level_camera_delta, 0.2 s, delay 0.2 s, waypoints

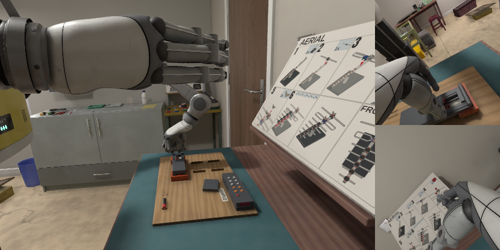R -14 -15 306, 49 14 86, 87 -1 -49, 104, tips 9 -10 133, 25 112 135, 7 113 135, -11 113 131. L -70 339 853, -2 99 10, 99 0 15, 5, tips 17 -36 122, 18 -66 124, 6 -47 80, -11 -43 71. Base. Camera 410, -2 25 97, 100 6 0

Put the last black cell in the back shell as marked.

R500500500500500500500 L497501463500499500501t500500500i500499500m500500500r500500500 B500499500
